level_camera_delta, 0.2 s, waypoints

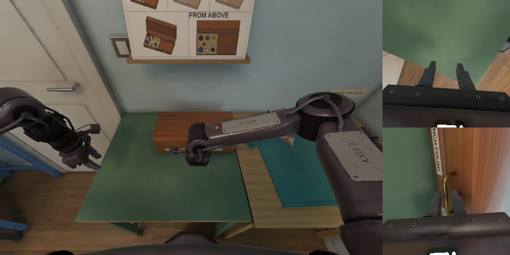R 21 561 372, 0 77 64, 0 -64 77, 20. L -355 487 263, 13 99 5, 35 0 -94, 40. Base. Head 0 48. Camera 1431, 0 75 67, 100 0 0

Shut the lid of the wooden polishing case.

R500488489 L500500500 B500500500
